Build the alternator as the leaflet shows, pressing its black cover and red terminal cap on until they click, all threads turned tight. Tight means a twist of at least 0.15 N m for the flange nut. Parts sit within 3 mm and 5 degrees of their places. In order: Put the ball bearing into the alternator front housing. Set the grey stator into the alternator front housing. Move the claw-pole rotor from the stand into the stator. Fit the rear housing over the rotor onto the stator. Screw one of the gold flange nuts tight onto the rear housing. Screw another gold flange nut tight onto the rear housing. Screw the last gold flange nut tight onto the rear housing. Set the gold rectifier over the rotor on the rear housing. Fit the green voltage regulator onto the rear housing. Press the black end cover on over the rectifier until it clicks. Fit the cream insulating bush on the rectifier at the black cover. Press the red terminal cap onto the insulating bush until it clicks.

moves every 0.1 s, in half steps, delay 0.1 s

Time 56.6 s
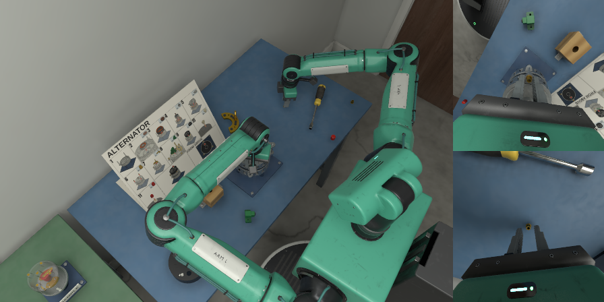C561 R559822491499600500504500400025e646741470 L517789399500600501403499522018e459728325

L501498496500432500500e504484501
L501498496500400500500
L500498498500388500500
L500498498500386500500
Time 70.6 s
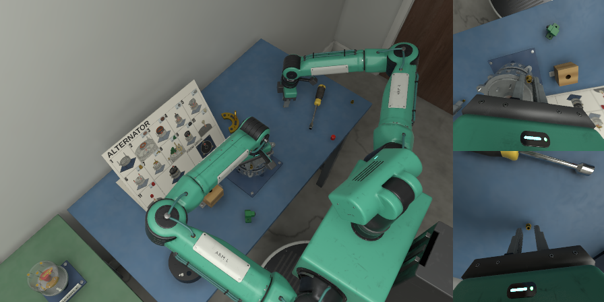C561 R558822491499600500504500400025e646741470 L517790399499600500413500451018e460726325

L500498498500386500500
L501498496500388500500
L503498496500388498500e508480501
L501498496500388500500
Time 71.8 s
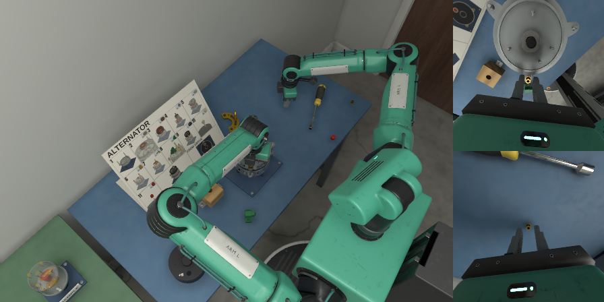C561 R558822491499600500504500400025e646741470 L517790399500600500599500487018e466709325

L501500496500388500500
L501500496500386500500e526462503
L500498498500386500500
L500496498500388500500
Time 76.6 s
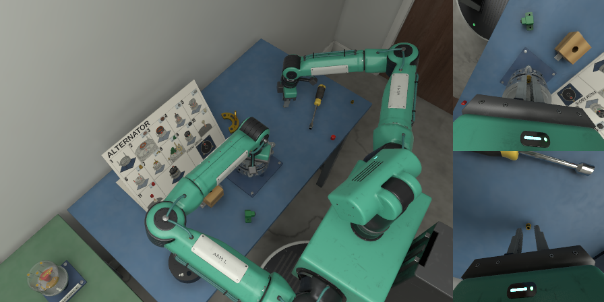C561 R558822491499600500504500400025e646741470 L516790399499600500403499523009e459730325

hold
hold
L501500496500494500500
L501500496502456500500e502490500
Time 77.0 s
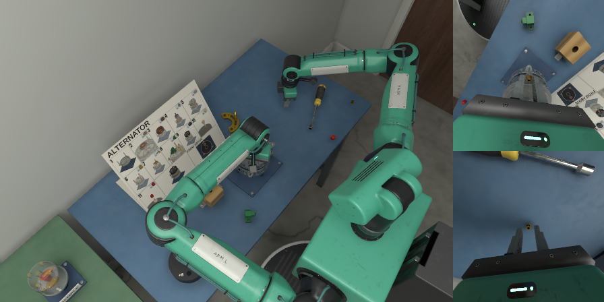C561 R558822491499600500504500400025e646741470 L517790399499600500402499522018e459729326

L501498496502416500500
L501498496500398498500
L500500498500394498500e506480501
L498498498500392500500
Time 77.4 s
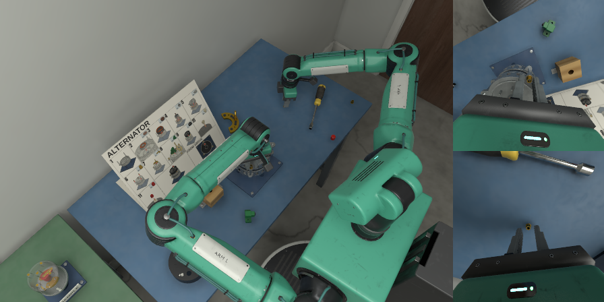C561 R558822491499600500504500400025e646741470 L517790399500600501407500463018e460727325

L500496498500392500500
L503498496500392500500
L501498496500394500500
L501498496500394498500
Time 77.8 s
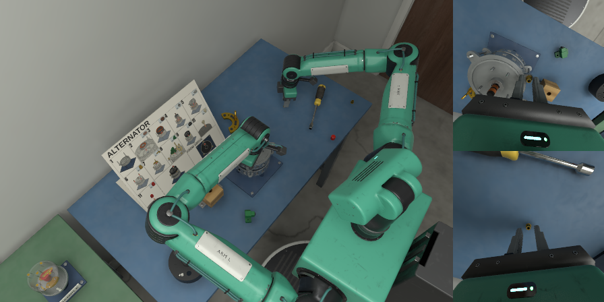C561 R558822491499600500504500400025e646741470 L517790399499600500461500408018e461722325

L500498498500392498500e508478501
L501498496500392500500
L503498496500394500500
L501500496500394500500
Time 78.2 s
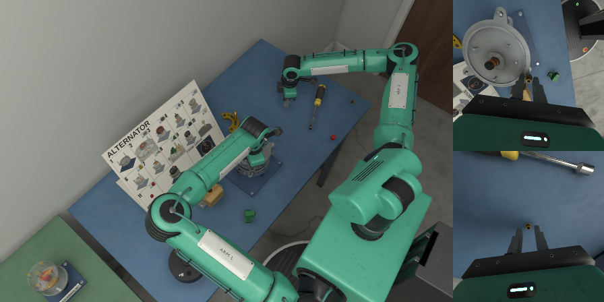C561 R558822491499600500504500400025e646741470 L517790399499600499538500408018e463717325

L500498498500392500500e512474502
L500498498500392500500
L503498496500394500500
L501498496500394500500e516468500
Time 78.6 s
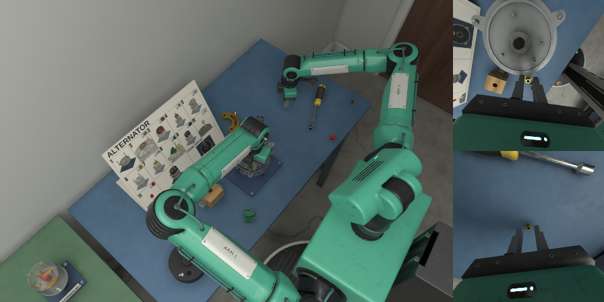C561 R558822491499600500504500400025e646741470 L517790399500600499593500463018e465712325

L501498496500394500500
L500498498500392500500
L500498498500396500500
L500498498500412500500
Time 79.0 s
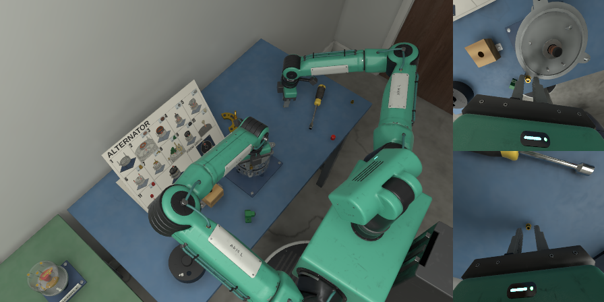C561 R558822491499600500504500400025e646741470 L517790399501600500592499539018e468705325

L501498496500432500500
L501498496500462500500
hold
L500500498500498500500
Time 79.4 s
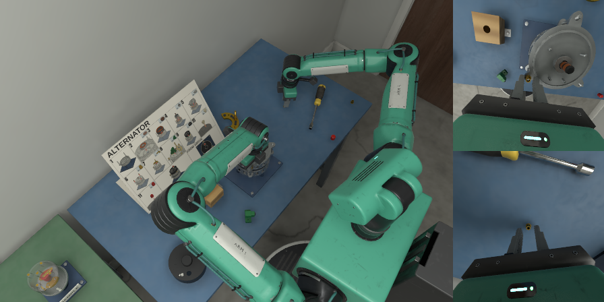C561 R558822491499600500504500400025e646741470 L517790399501600500569499573018e471700324

L500500498500500500482
hold
hold
hold
L502498498500506500500
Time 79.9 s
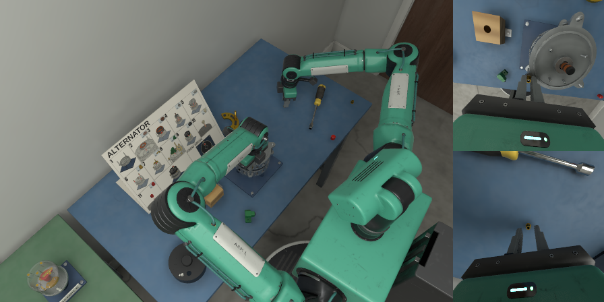C561 R558822491499600500504500400025e646741470 L516790399501600500568500573009e471700325

L502498498502542500500
L502496498502582500500e486526502
L502496498502602500500
L502496498500604500500
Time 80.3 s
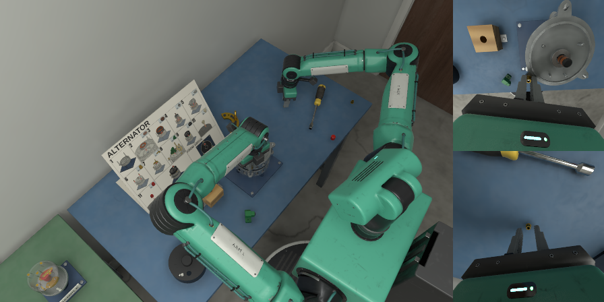C561 R558822491499600500504500400025e646741470 L516790399500600500587500550009e470703325

L502496498500604498500
L502496498500606498500e484534502
L502496498502606498500
L502496498502606498500
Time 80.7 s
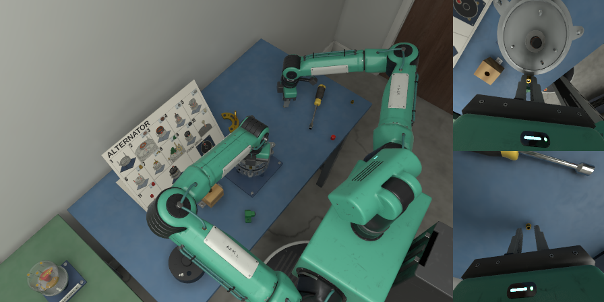C561 R558822491499600500504500400025e646741470 L516790399500600499597500476009e466710325

L502496498500604498500
L502496498500604498500e490528503
L502496498502604498500
L502496498502604500500
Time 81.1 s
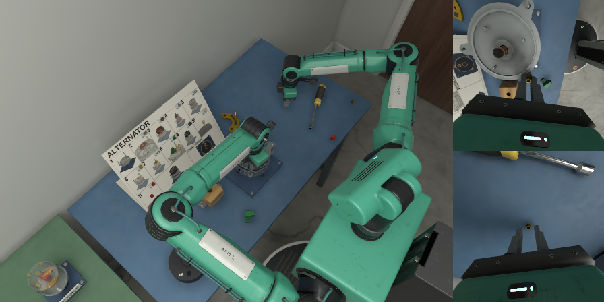C561 R558822491499600500504500400025e646741470 L516790399499600499553500415009e463716325

L502496498500606500500
L502496498500606500500
L502496498500604500500e496522503
L502494498500604500500
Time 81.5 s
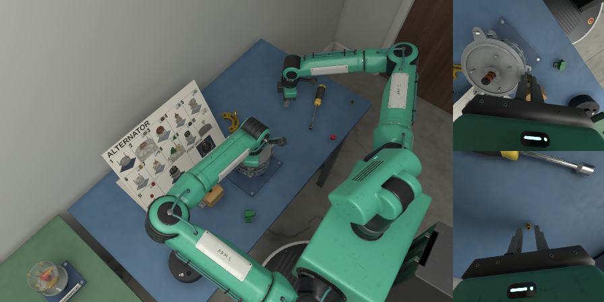C561 R558822491499600500504500400025e646741470 L516790399499600500479500402009e461721325

L502494498500604500500
L502494498500606500500e496518501
L502494498500606500500
L502494498500602500500
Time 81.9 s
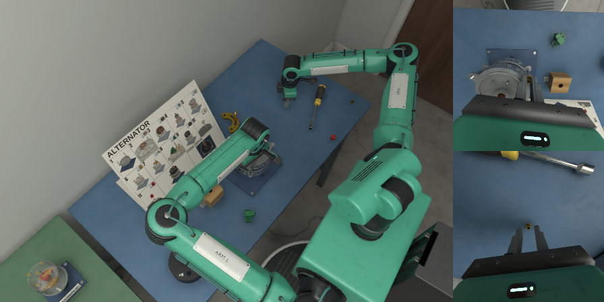C561 R558822491499600500504500400025e646741470 L516790399499600500417499444009e460725325

L502494498500586500500
L502494498500564500500
L502494498500536500500
hold
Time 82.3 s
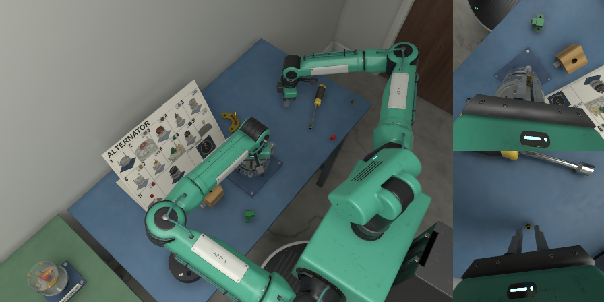C561 R558822491499600500504500400025e646741470 L516790399499600500400499504009e459729325

hold
hold
L502494498502500498517
hold
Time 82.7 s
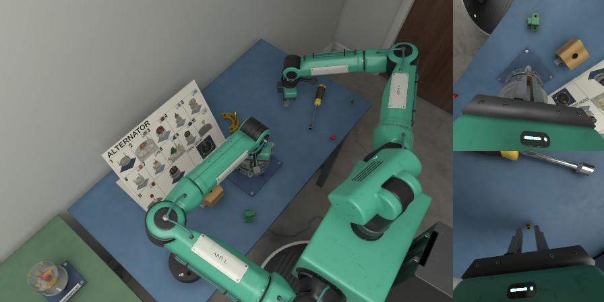C561 R558822491499600500504500400025e646741470 L516790399499600500400499510009e459729325

hold
hold
R500504498 L498492498500500502500
R500516498 L498478498
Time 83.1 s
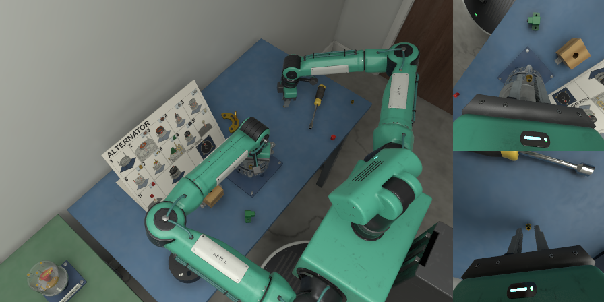C561 R558822491499600500504500400025e646741470 L517790399500600501400500510026e459729325

R500522498 L499468490500494502500
R500520498 L499466478500484500500e498474486
R501512496500498500474 L497478461500468500500
R501504496 L495498443500452500500
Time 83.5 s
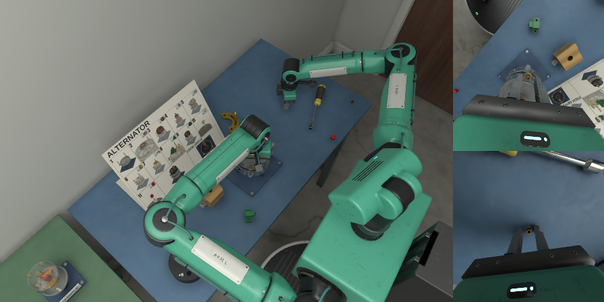C561 R558827491499600500504500400025e645742470 L516783396499600501400499502026e459725324

R501498496500500500500 L495520435500438500510
L494534437500432500500
L497542443500430500500
L497548447500428500500e486508472
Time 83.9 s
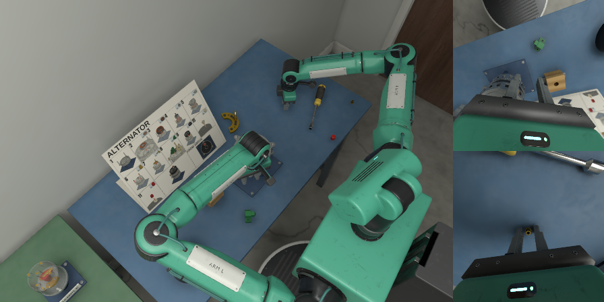C561 R558827491499600500504500400013e645742470 L515789383498600501410499457036e455724315

L498552451500428498500e487514476
L496556455500428498500e487518478
L498558457500430500500
L497560461500430500500
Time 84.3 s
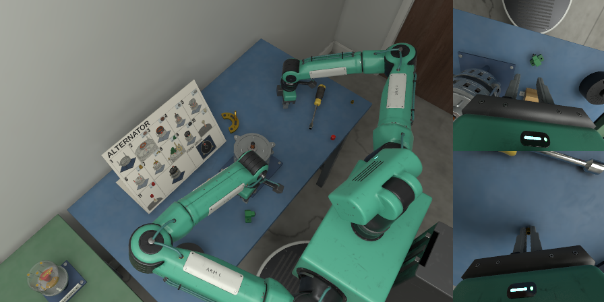C561 R559827491499600500504500400009e645742470 L514801374499600500444499417036e452726309

L498558467500430500500
L499554474500432500500
L500544482500444500500
L501532490500462500500
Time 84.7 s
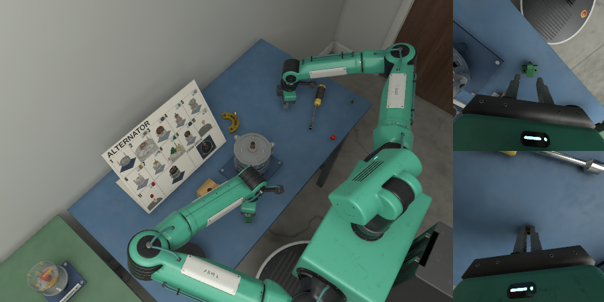C561 R559827491499600500504500400009e645742470 L514813368499600499491499400036e450732307

L501518494500480500500
L501508496
hold
L500498498
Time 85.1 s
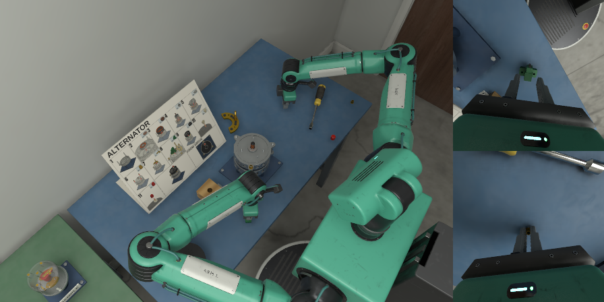C561 R559827491499600500504500400009e645742470 L514817367499600499504499400036e449736307

hold
R500488498
R500474498
R500456498
R501440496
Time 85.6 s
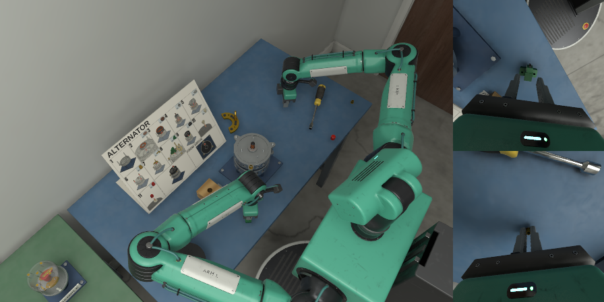C561 R558824491499600500504500400009e645742470 L514817367499600499503499400036e449736307

R499434492500494498500
R496434485500486498500
R493440477500474500500
R490444468500462500500
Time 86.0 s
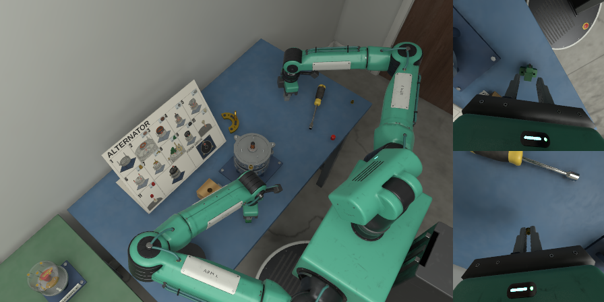C561 R558810489500600500512500401009e647740469 L514817367499600499503499400036e449736307

R489450462500446500500e492484501
R488452456500434500500e492482501
R488456452500426500500
R486458452500422500500
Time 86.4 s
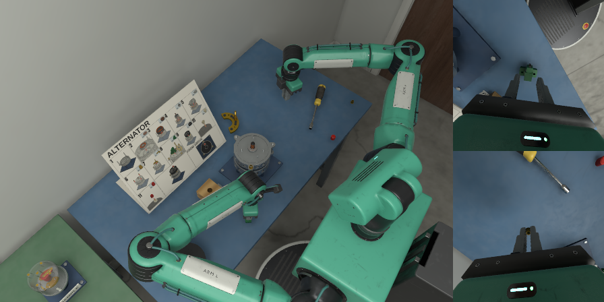C561 R555800481499600500551500414009e648737469 L514817367499600499503499400036e449736307

R487462450500420500500
R485464448500418500500
R485466446500420500500e481482504
R485468446500420500500e479480503
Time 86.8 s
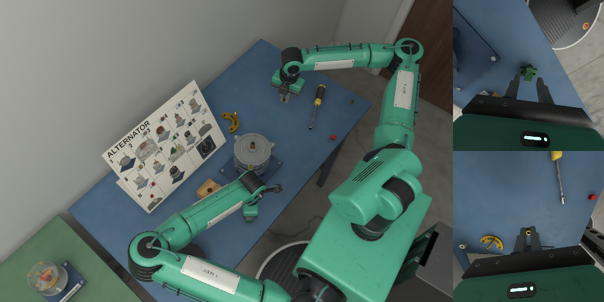C561 R552792471499600500591501458009e646736469 L514817367499600499503499400036e449736307

R485470444500420500500e477480503
R483472443500420500500
R483474443500420500500
R484476441500420500500
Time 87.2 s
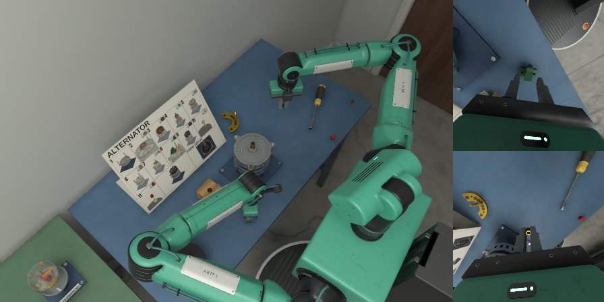C561 R549786459499600501599501517009e642732470 L514817367499600499503499400036e449736307

R484478439500420500500
R484480439500420500500e465480503
R482484439500420500500
R482486439500420500500
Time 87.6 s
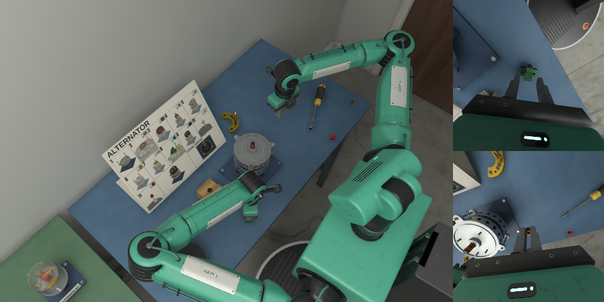C561 R545782447499600501572500569009e636729471 L514817367499600499503499400036e449736307

R484488439500420500500
R484492437498420500500e457484502
R482496437498428500500
R482500437500438500500
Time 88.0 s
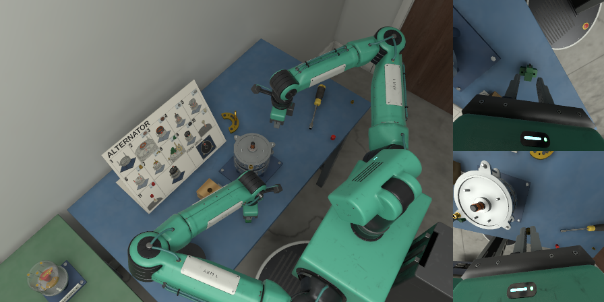C561 R541781434499600501521500598009e627726472 L514817367499600499503499400036e449736307

R484510441500450500500
R487520450500464500500
R493524465500478500500
R496522481500490502500
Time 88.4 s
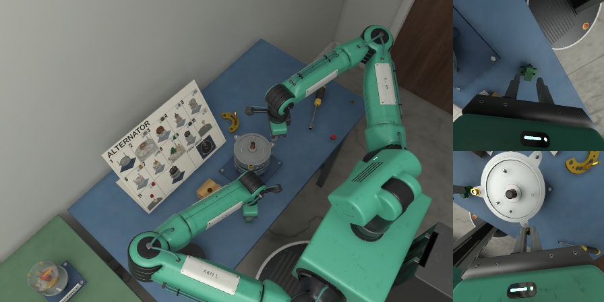C561 R538784423499600501488499599009e617724472 L514817367499600499503499400036e449736307

R499516492
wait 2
R500498498
hold
R502500498
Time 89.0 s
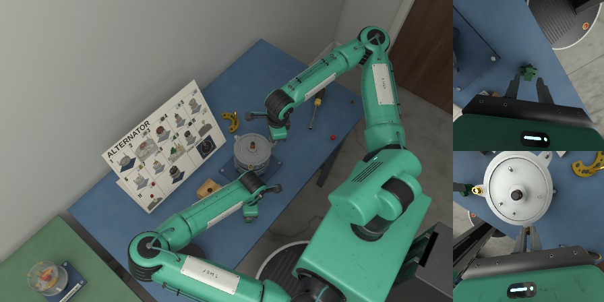C561 R537787422499600500486499599009e615726472 L514817367499600499503499400036e449736307

R502504498500500498500
R502506498e494496499
R500506498500500498500
R501506496
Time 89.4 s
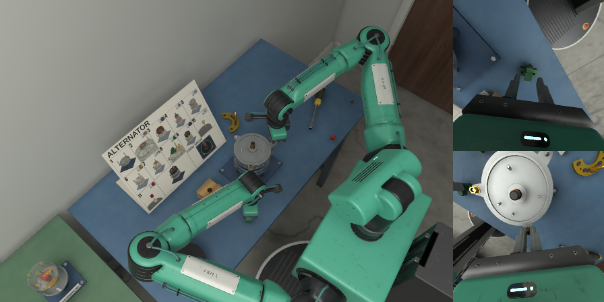C561 R538788422500600500486500599009e615725472 L514817367499600499503499400036e449736307

R501508496
R500506498500524500500
R500502498500568500500
R500502498500600500500e498492498
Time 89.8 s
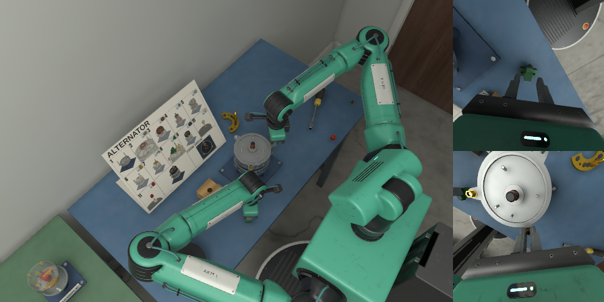C561 R538789422500600500498500600009e614726473 L514817367499600499503499400036e449736307

R500502498500610500500
R500502498500612500500
R500502498500612500500e498490498
R500500498500612500500
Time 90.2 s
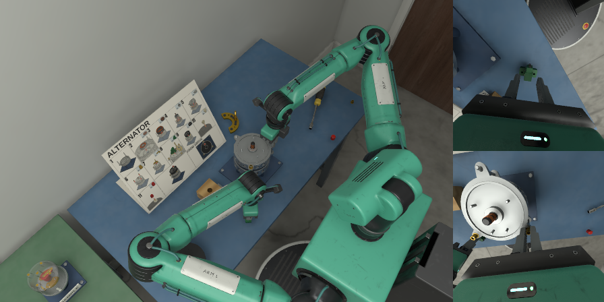C561 R538789422500600500571500571009e615724472 L514817367499600499503499400036e449736307

R501500496500612500500
R501500496500612500500e497490496
R501500496500612500500
R498500498500612500500e497488496
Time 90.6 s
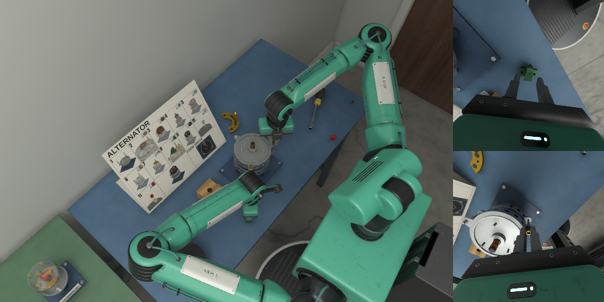C561 R538789422499600500600501497009e615722472 L514817367499600499503499400036e449736307

R498500498500612500500
R498500498500612500500e495486495
R498500498500612500500
R498500498500612500500
